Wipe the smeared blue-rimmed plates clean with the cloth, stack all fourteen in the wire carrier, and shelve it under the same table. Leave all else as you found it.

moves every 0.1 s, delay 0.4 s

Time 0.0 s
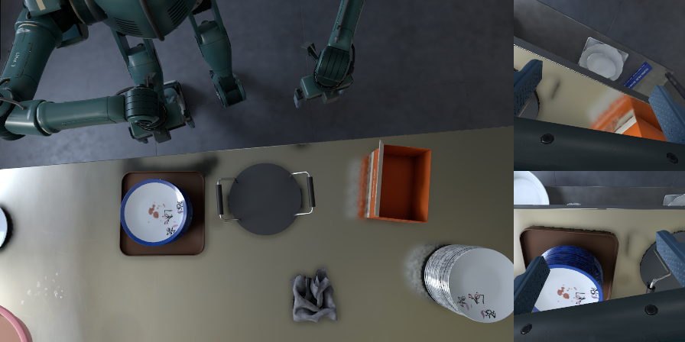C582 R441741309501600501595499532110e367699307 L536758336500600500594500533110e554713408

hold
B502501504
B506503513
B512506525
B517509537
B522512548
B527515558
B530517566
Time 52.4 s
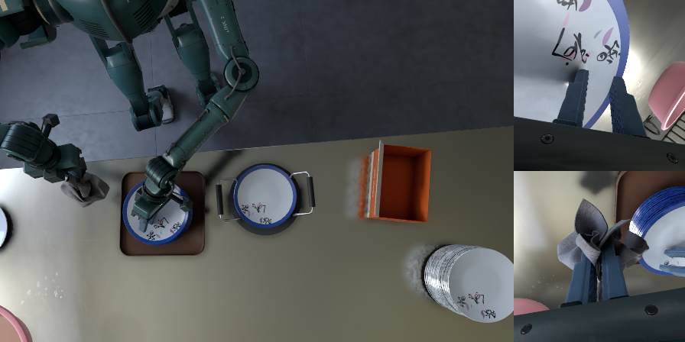C582 R383744282504598483598500522007e312706314 L420777250464572441462431438023e485737341

L509504513
L507498510501500499500
L506490507500500500500
L506479509498500501500
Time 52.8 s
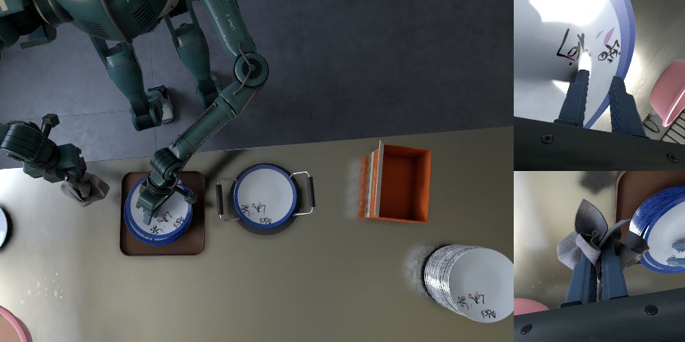C582 R383744282504598483598500522007e312706314 L422777255464572441463430439022e491737344

L509473514496500502500e520489511
L515481524493500504500e532495521
R500500500 L521492533491500506500e539508531
L524499537491500506500e540515538
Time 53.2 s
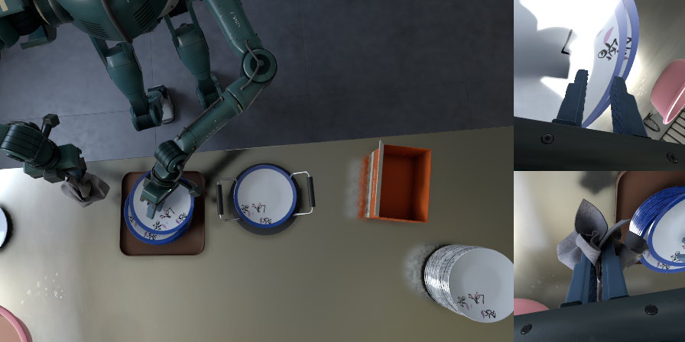C582 R383744281504598483598500522007e312706314 L425774260464572440463430439024e496736347

L524499538490500506500
L523501537490500507500
L521503533491500506500
L514513521492500505500
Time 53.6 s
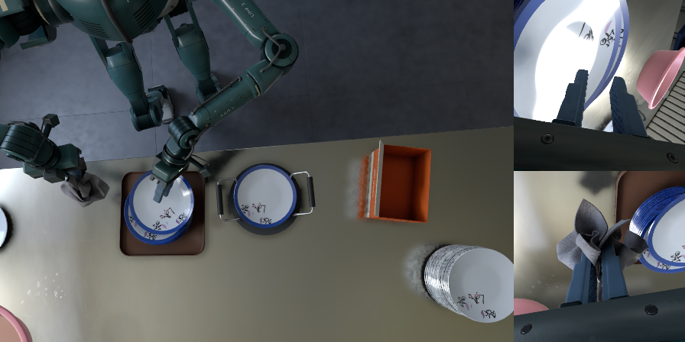C582 R384744281504598483598500522007e312706314 L432767271459562433468421447024e509736356

L505521507492501505500
L497521495495501504500
L493516488498500502500
L491511487
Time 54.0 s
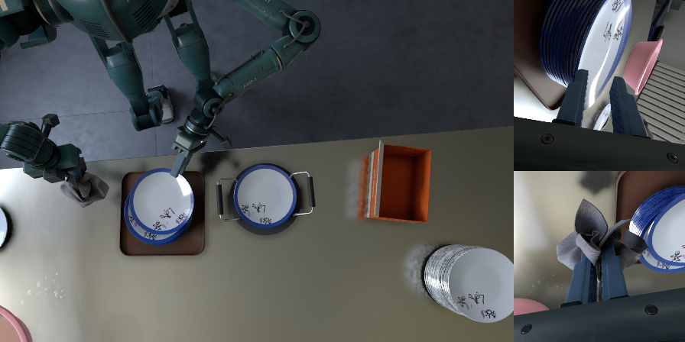C582 R384744282504598483598500522007e312706314 L442767287455547424475412459024e523743375

L493507489
L496503493
hold
L500500500
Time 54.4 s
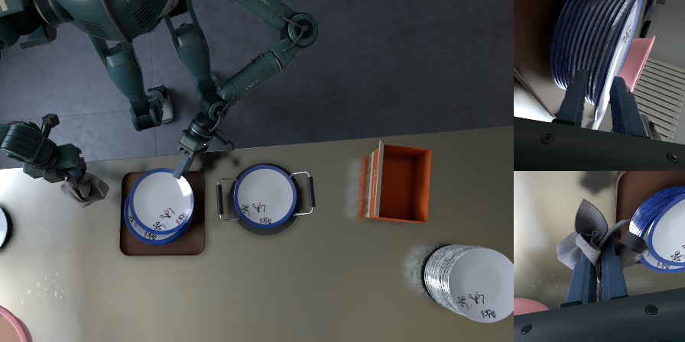C582 R383744281504598483598500522007e312706314 L440776284452540422479409465024e522751378

L500500500500500500476
hold
L500500500
hold
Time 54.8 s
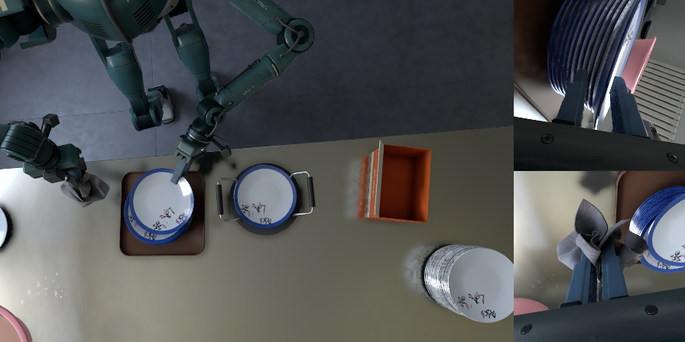C582 R383744281504598483598500522007e312706314 L439777282452540422479409465024e520753375

hold
hold
hold
hold
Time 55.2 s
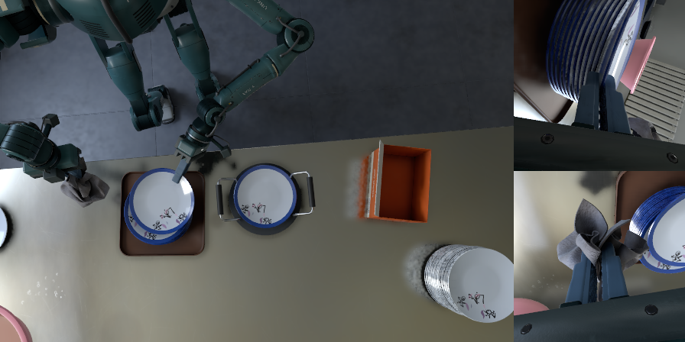C582 R383744281504598483598500522007e312706314 L439776282452540422479408466003e520753375

hold
L500492501499500501500
L501482501497500502500
L504472500494499503500
L509469501493498504500
L523471503495495503500
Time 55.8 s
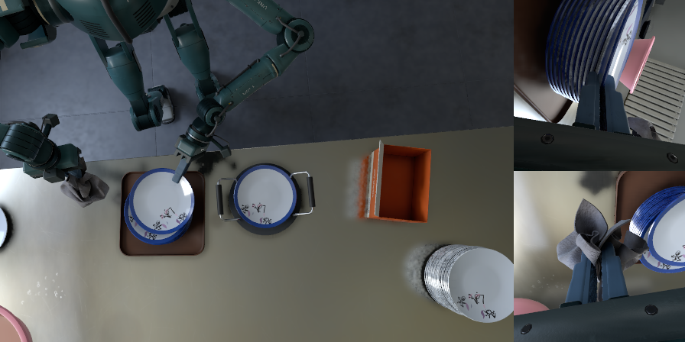C582 R383744281504598483598500522007e312706314 L439776282452540422479408466003e520753376

L539477505498491501500
L549486505499488500500
L553495505499488500500
L555500506500487501500
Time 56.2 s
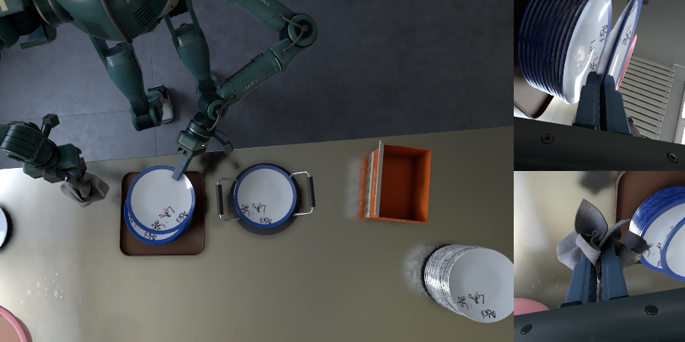C582 R383744281504598483598500522007e312706314 L442765282453532418484405472003e522751378

L555501506500487501500
L554501506499487500500
L554501505499488500500
L553501505499488500500
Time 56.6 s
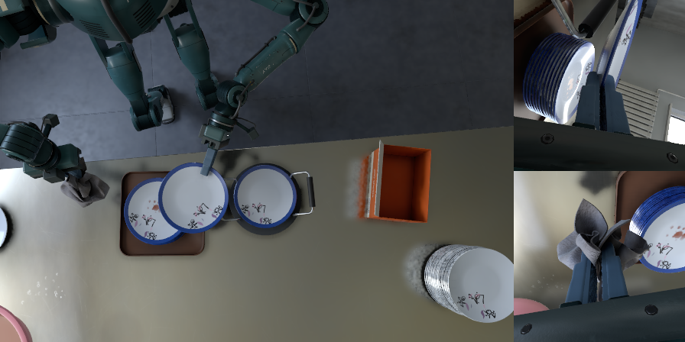C582 R383744281504598483598500522007e312706314 L464761285468532411489405470003e528747389

L549501505499489500500
L536501505499491500500
L524500503499494500500
L512499501
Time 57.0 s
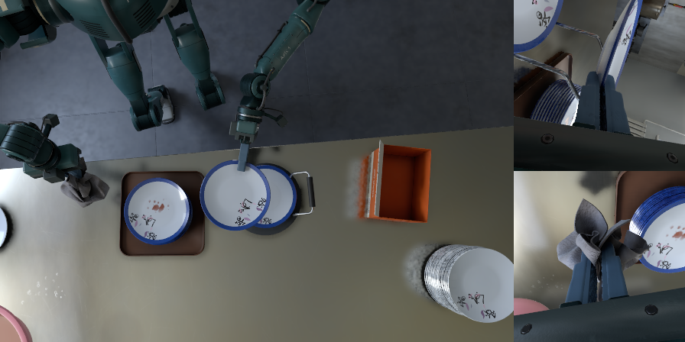C582 R383744281504598483598500522007e312706314 L488761288486532406495405468003e532744403

hold
hold
hold
hold
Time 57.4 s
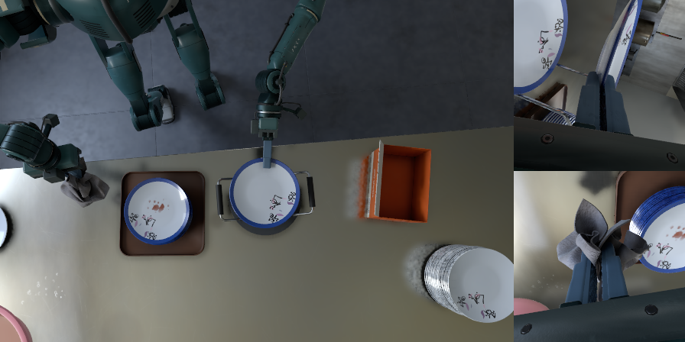C582 R383744281504598483598500522007e312706314 L502762290497532405499405468003e533742410

hold
L499499500
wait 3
R507502497 L499509498503500500500
R516505493 L499521497507499500500
R528510487 L500533496507499500500
R536512483499500500500 L501541497505500500500
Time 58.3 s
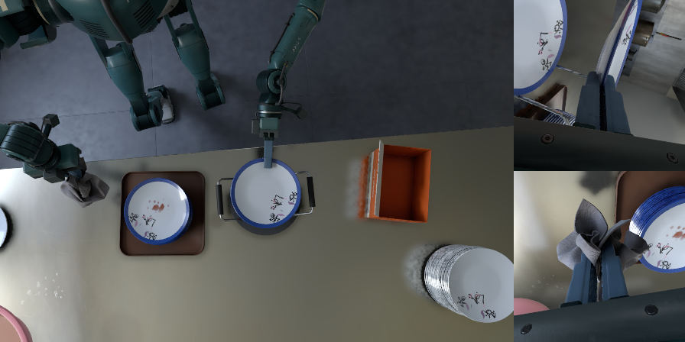C582 R383744281504598483598500522007e312706314 L502762289496532405499405468003e534742410

R542514481 L500543499504500500500
R544514480 L501537500
R544515480498500500500 L500525500
R543515480e544502493 L500515500501500500513
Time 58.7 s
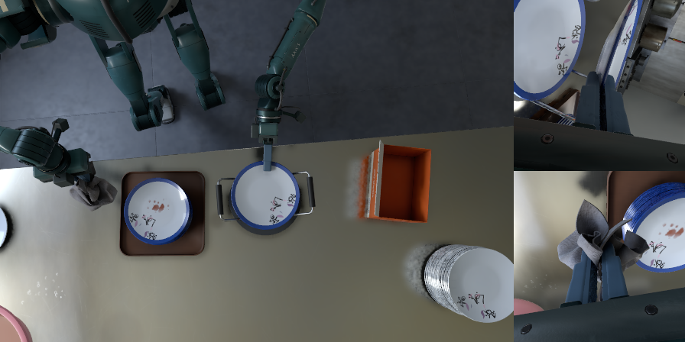C582 R390746278504598483598500522007e318706311 L502770288497540408499408460003e533744407

R541517481 L500506500
R538522482 L500502501
R526530488498499499500
R513536494
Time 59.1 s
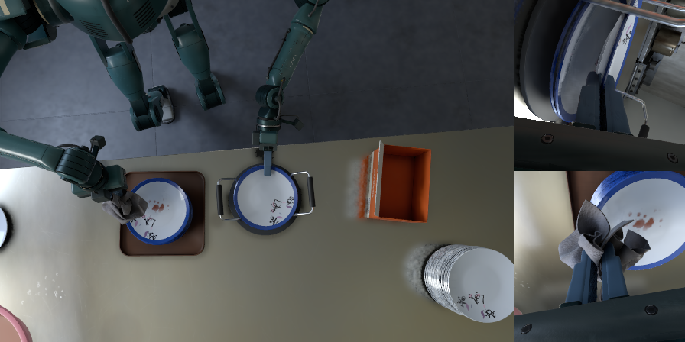C582 R407752271504598482598500522007e337708305 L502786288497543410499410457003e531750406

R504535497 L500499500
R501531499500500500500
R500524500
R500516501
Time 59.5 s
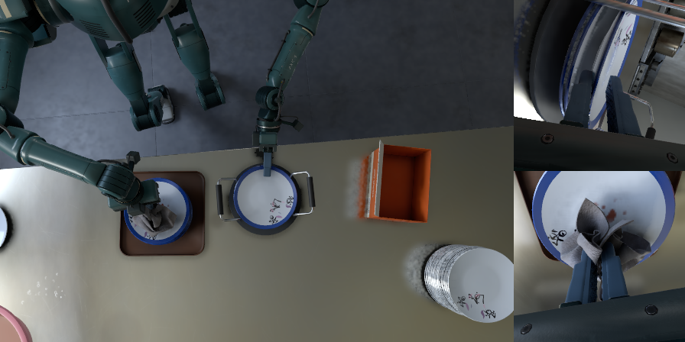C582 R425763263504598480597500522007e354712303 L502788288497544410499410456016e531751406

R500508500
hold
hold
hold
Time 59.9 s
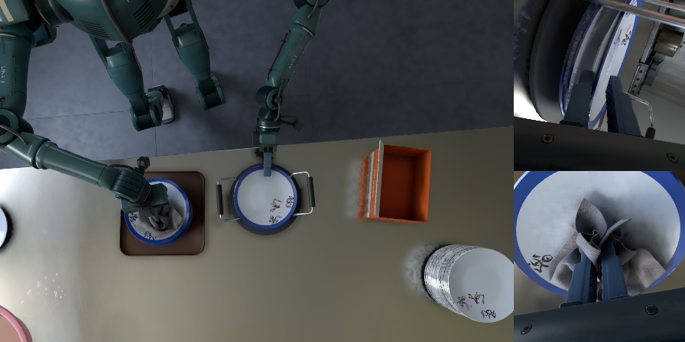C582 R426776262504598480597500522007e355719302 L502788288497544410499410456016e531751406

hold
hold
L501500499
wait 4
R507503503 L500501506507500499500
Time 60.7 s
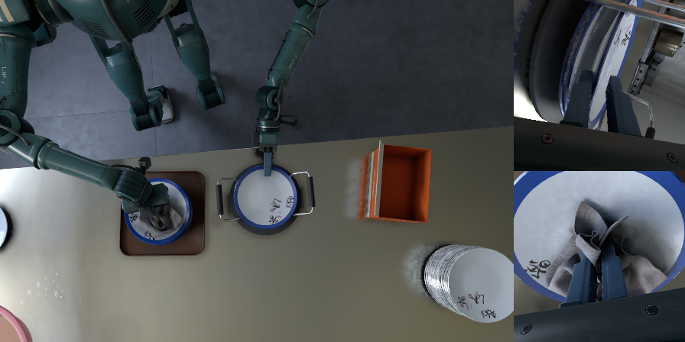C582 R427778262504598479597500522007e355720302 L502788288497544410499410456016e531751406

R513503504 L501502513514500499500
R512503496 L502502515517500499500
R506503486 L501502515517500500508e504480495
R495503484 L500497515516500500500e503482495
R485503487 L499489515514501500500e502487498
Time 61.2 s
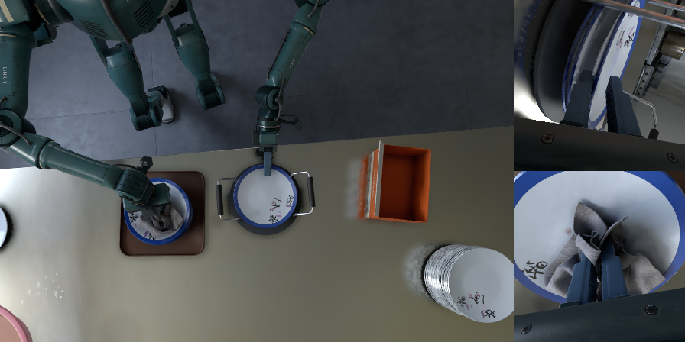C582 R427778262504598479597500522007e356720302 L502788289497548412498412452016e531749405

R478502495 L492483513511502499500e501491497
R478503504 L487481510508503499500e501491496
R483503513 L490487506505502500500
R490502519
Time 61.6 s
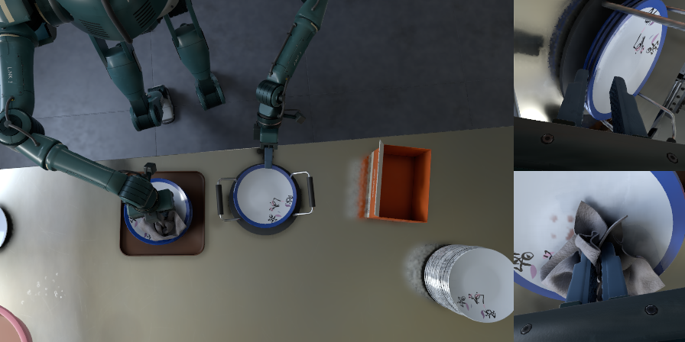C582 R429778258504598480597500523007e361720303 L503787297498570428498428430024e533741404

R500503521
R508503519
R516502514
R521502506
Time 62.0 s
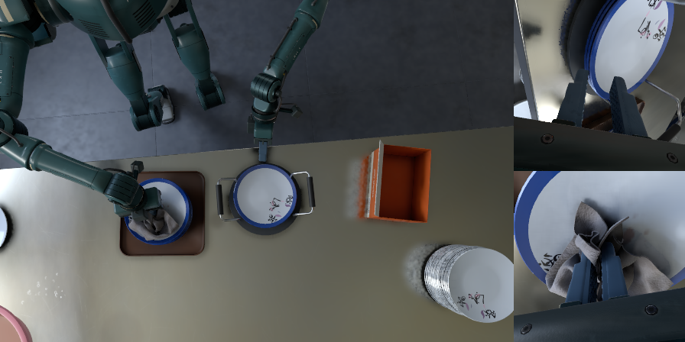C582 R422778261505598479597500522007e351720302 L499781300497577436495436424024e534737403

R520503495
R516503487
R508502482
R500502480
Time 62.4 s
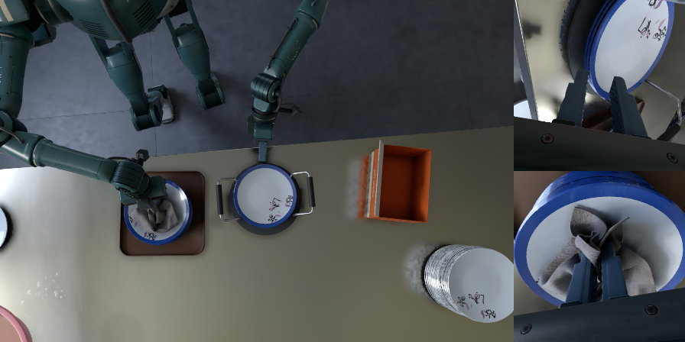C582 R426778267504598479597500522007e352719302 L499781300496577436495436424024e534737403

R490503481
R482503486
R478502495
R479503504
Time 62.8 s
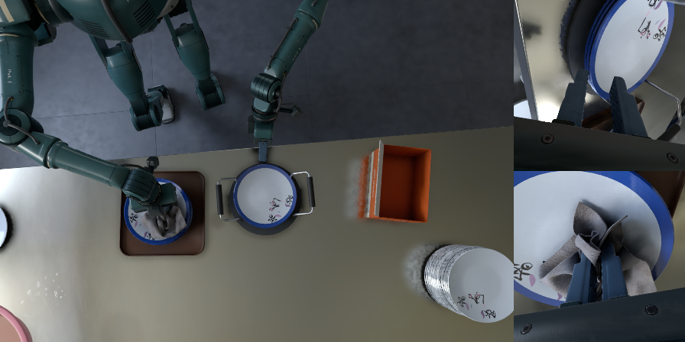C582 R431778261504598480597500522007e360720303 L499781300496577436495436424024e534737403

R483503513
R490502519 L498499500500501500500
R500503521 L487495499500503500500
R508503519 L476490498499505500500
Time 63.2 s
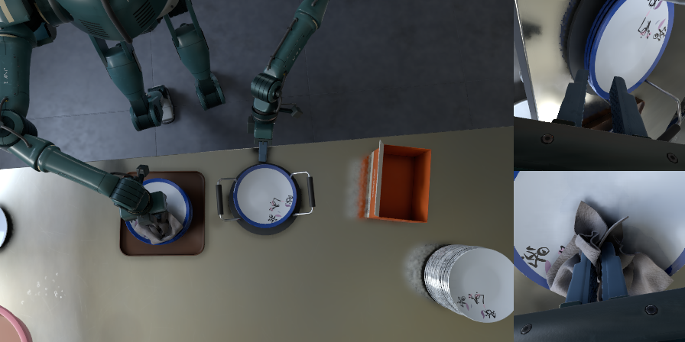C582 R426778257505598480597500523007e356720302 L499781300496577436495436424024e534737403

R516502513 L471488498499506500500
R521502506 L472488498500506500500
R520503496 L471488497500506500500
R516503487 L472488495499506500500
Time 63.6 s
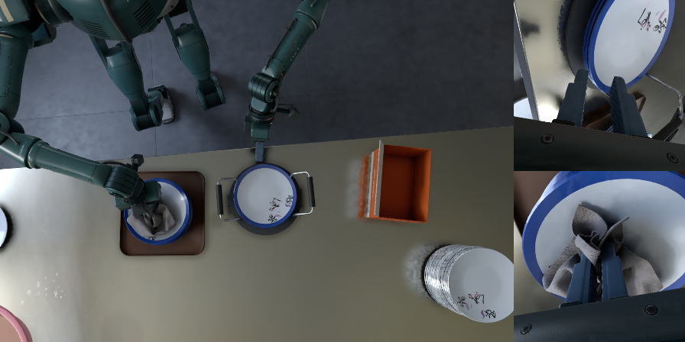C582 R422778265505598479597500522007e349719302 L495779300494576436493435424024e534737402

R508502481 L472489493500507500500
R499502479 L472489491500507500500
R490503482 L473488488500506500500
R484501487 L475489485500505500500
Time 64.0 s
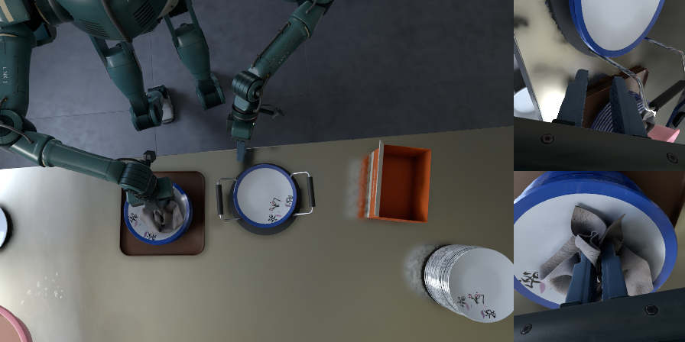C582 R429778266504598479597501522007e356720302 L484775299489576436487435425024e532737396

R485495494 L477490483499504501500
R489485501 L478490481499504501500
R490471507 L479490480500505500500e487493474
R486462512 L480490479500505500500
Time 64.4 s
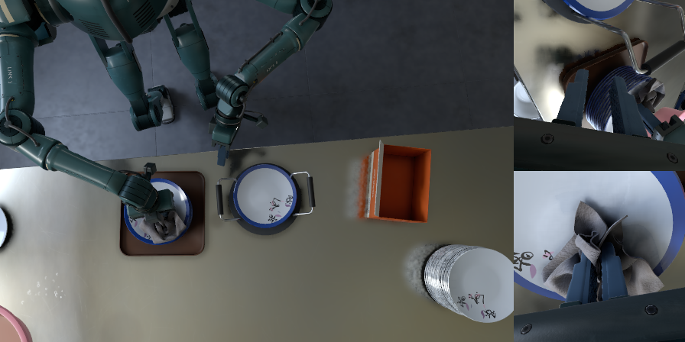C582 R429778258505598480597500523007e360721303 L471769294483576437479435427024e529737386

R477462516 L481491478500504500500
R469468520501501500500e464479504 L481491478499504500500
R463478522502501500500 L481491478499504500500
R458485524 L481492478500505500500
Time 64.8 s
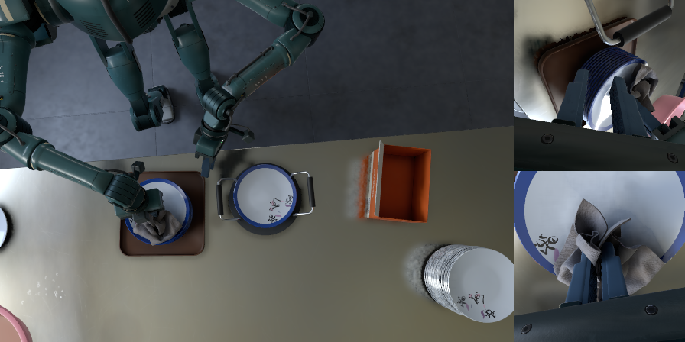C582 R424769259504598480597500523007e355717303 L461765285478575438474434429024e524736375

R457489525502500501500 L481492478500505500500
R456489525 L481491478499504500500
R458489523502501500500 L481491478499504500500
R462491521502501500500 L481491478499504500500
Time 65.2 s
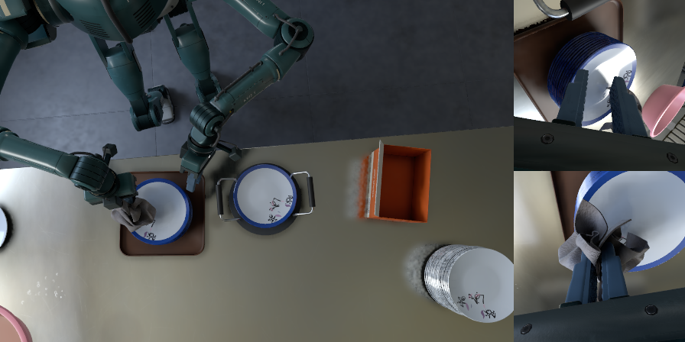C582 R410757268505598480598500522007e340709304 L453761276474575439470434431024e517734364

R471493516 L481491478500504500500
R481495511 L481491479500504501500
R491498505 L484492481499504501500
L488494486499503500500
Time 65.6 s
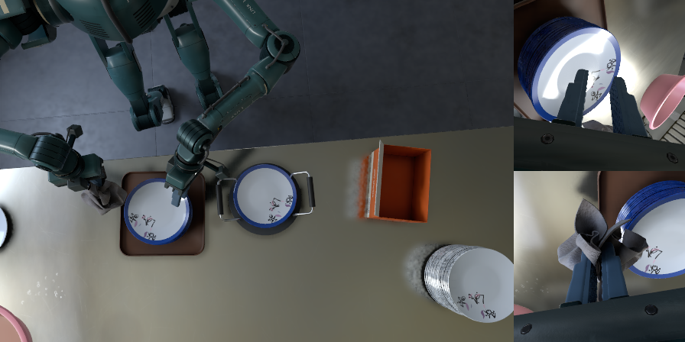C582 R391752278504598482598500521007e320708309 L444757265470575441465433434024e509732355

R500500500501500501500 L494497492
L498499498
hold
hold
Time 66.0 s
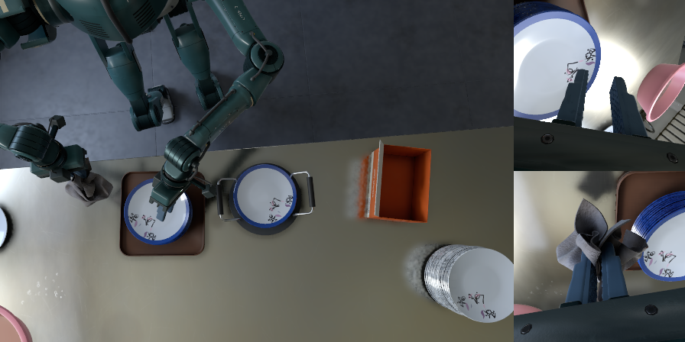C582 R384750282504598483598500521007e311709314 L437754257466574443462433436024e499730348

hold
hold
hold
hold
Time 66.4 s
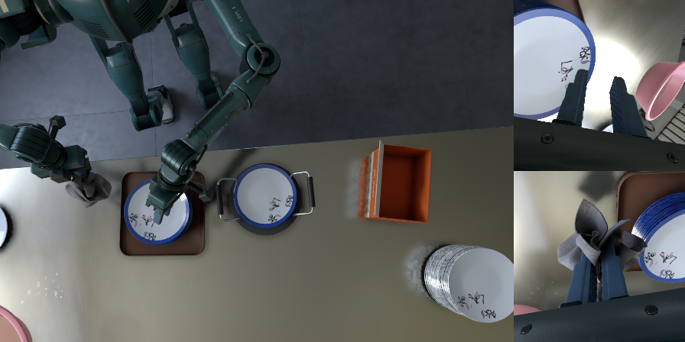C582 R384750282503599483598501522007e312708313 L436753255465574443461433437024e497730346

hold
hold
hold
L495506498
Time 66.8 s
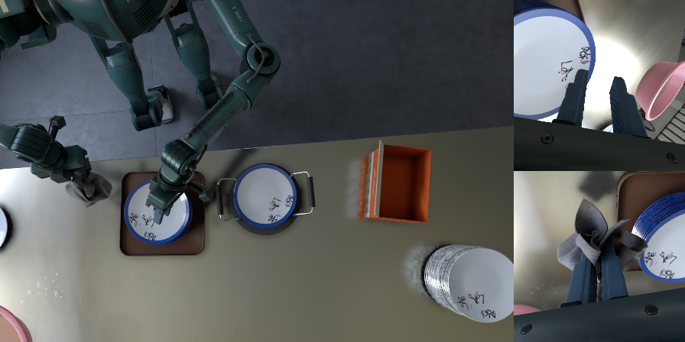C582 R384750282503599483598501522007e312708313 L436753255465574442461433437024e497730346

L488514496
L480523493499500501500
L475529491
L472533491499500501500
L473533492
L483530495e487511497
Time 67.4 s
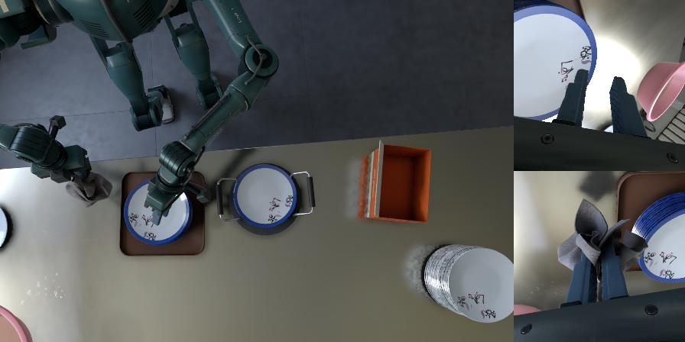C582 R384750282503599483598501522007e312708313 L433756255465574443461433437024e495731346

L492527498499500500500
L498520499
L500515500
L503507505
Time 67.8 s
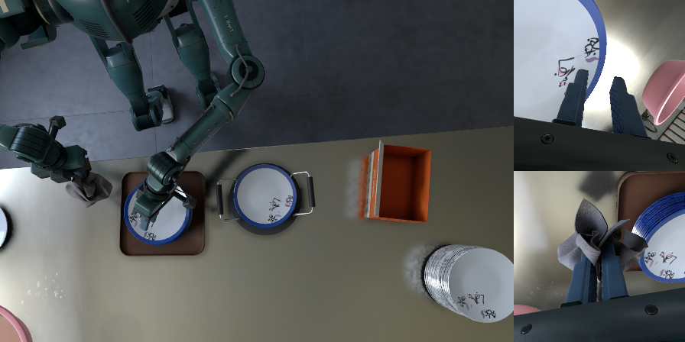C582 R384750282503599483598501522007e312708313 L422770251464573442462432438024e486738342

L507505510
L509505513
L510505514
L510505514
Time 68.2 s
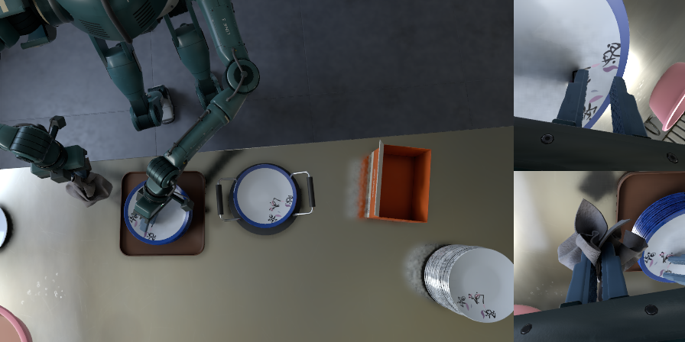C582 R384750282503599483598501522007e312708313 L420779250464572441462431438023e485742342

L509504513
L507498510
L506490507500500500500
L506479508498500501500
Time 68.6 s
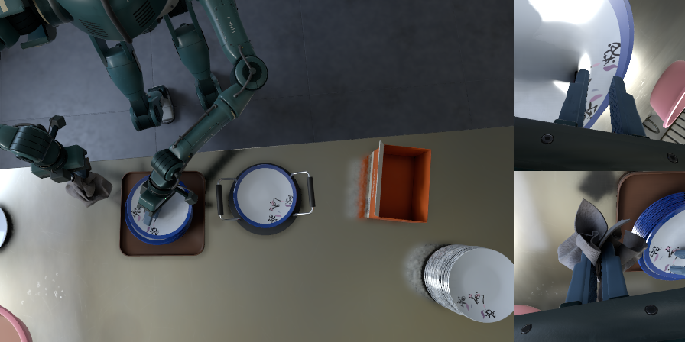C582 R384750282503599483598501522007e311708313 L422778255463571440463430439022e490743345

L509473514497500502500
L515481524494500504500
L521492532491500506500
L524498537490500506500
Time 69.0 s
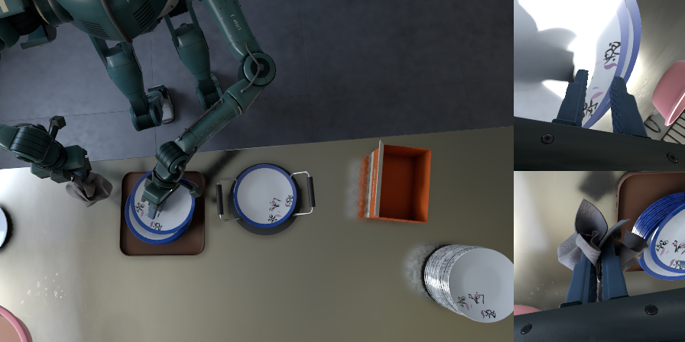C582 R384750282503599483598501522007e311708313 L425776259463571440463430439024e495742347

L524499539490500506500
L523501537490501506500
L521504533491501506500
L514512521492500506500
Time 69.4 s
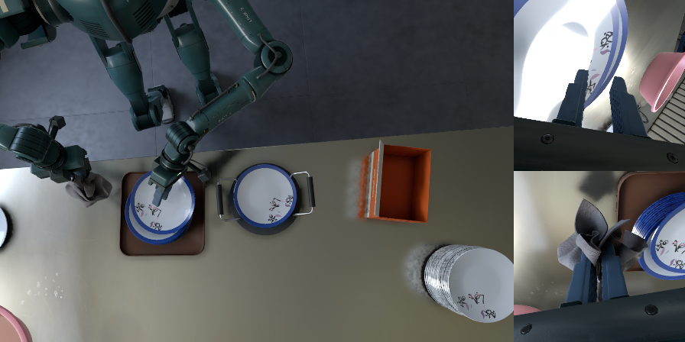C582 R384750282503599483598500522007e311708313 L431768269460563434467423446024e507743356

L505520508492500505500
L497521496495500503500
L494516488498500501500
L492511486
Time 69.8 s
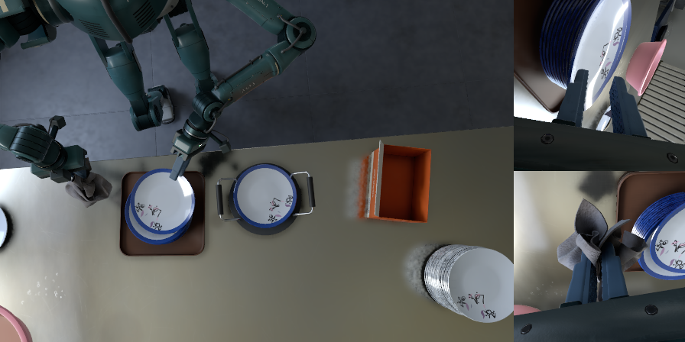C582 R384750282503599483598500522007e311708313 L441769286455549426474413458024e522749376

L493508489
L495504494
hold
hold
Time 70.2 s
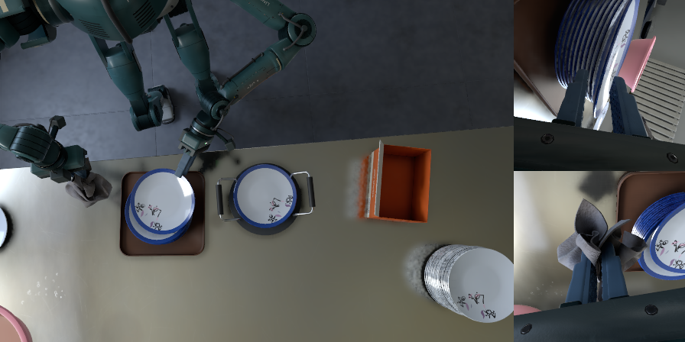C582 R384750282503599483598501522007e311708313 L441776285452541422479409465024e521757380

L500500500500500500476
hold
hold
hold
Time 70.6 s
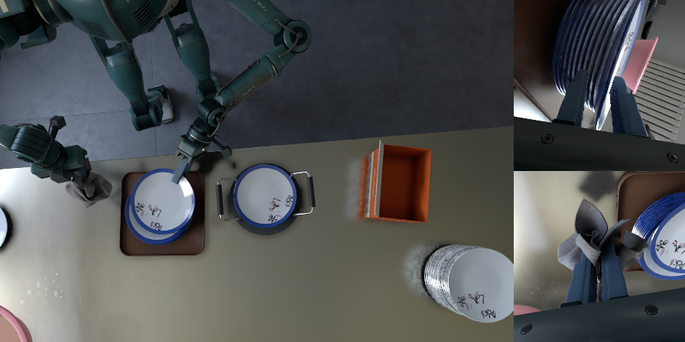C582 R384750282503599483598501522007e312708313 L439778282452541422479409465024e518758378

hold
hold
hold
hold
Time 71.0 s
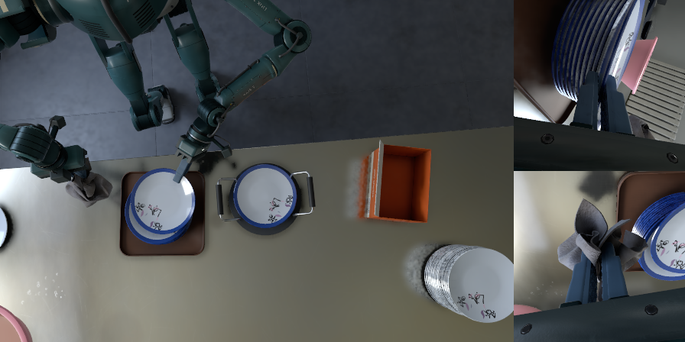C582 R384750282503599483598501522007e312708313 L439778282452540422479409466004e518758378

hold
L501493500499500501500
L502482501497500502500
L504471501494499503500
L509468501494498504500
L523470503496495503500
L537472504498492501500
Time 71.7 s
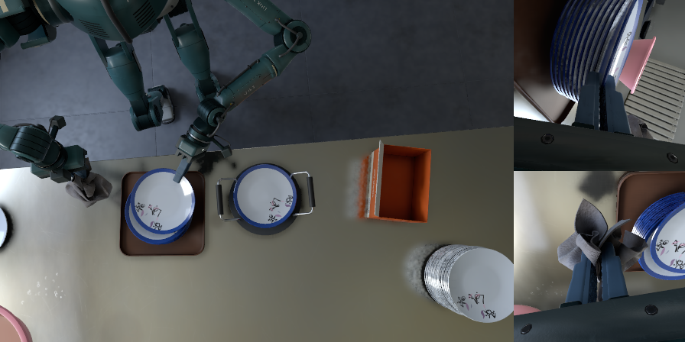C582 R384750282503599483598501522007e312708313 L439777282452540422480408466004e519758378

L548483506499489501500
L552494506499488501500
L556500505499487500500
L555500505499487500500
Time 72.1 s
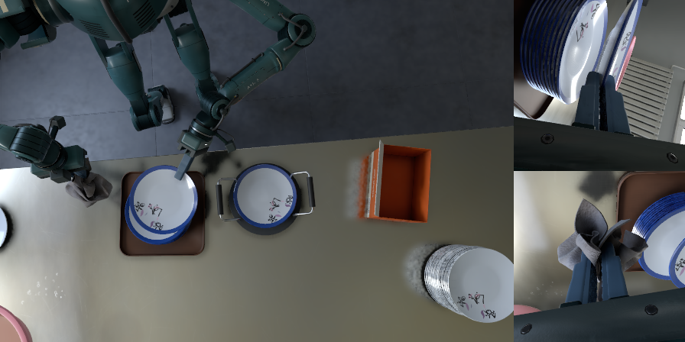C582 R384750282503599483598501522007e311708313 L445765283454533418484406471004e522755381

L555501506499487501500
L555501506499487500500
L553502506500487500500
L548501505500489500500
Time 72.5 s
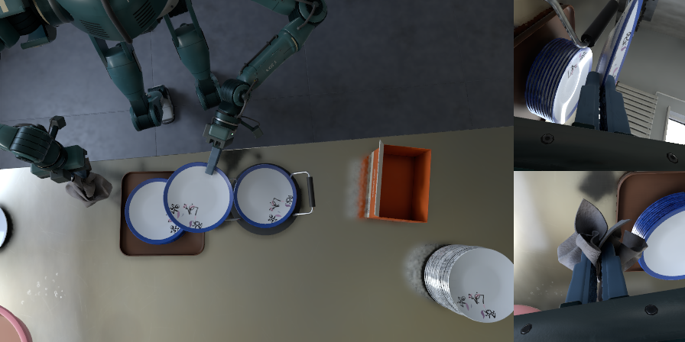C582 R384750282503599483598501522007e311708313 L467761285469532410490405469004e529751394

L536500504499492500500
L524500503499494500500
L512500502
L504499500499499500500
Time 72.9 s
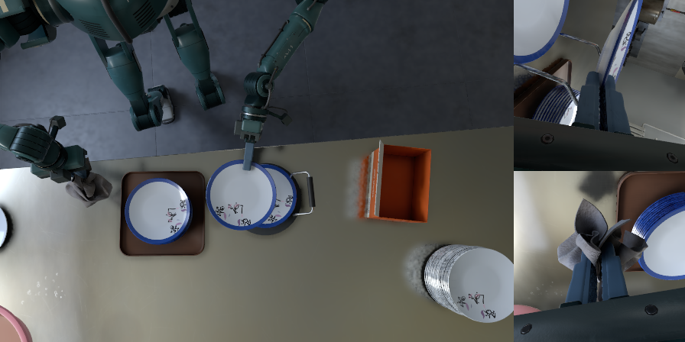C582 R384750282503599483598501522007e311708313 L491762288488533406496405468004e532747406

hold
hold
L499509499503500500500
L498520497506500499500
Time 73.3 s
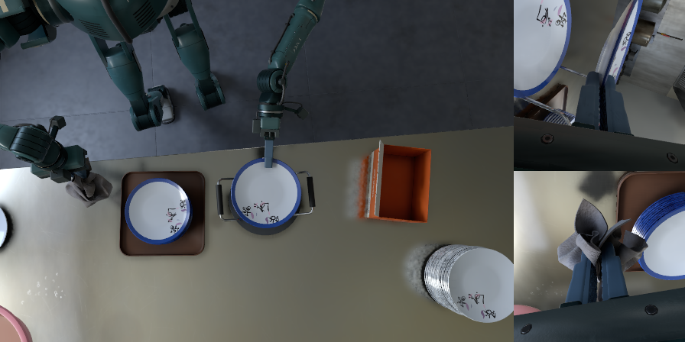C582 R384750282503599483598501522007e311708313 L503762290496532405499405468004e533745411

L499531496506500499500
L499539497505500500500
L500538499504500500500
L500533500
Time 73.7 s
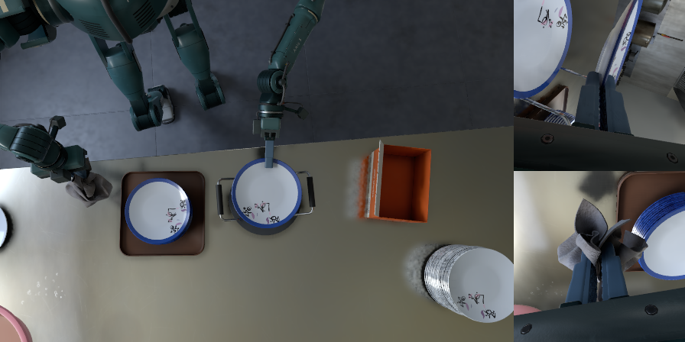C582 R384750282503599483598501522007e312708313 L503764290496534406499406466004e533745410

L500524500501500500500
L500515500501500500513
L500506500
hold
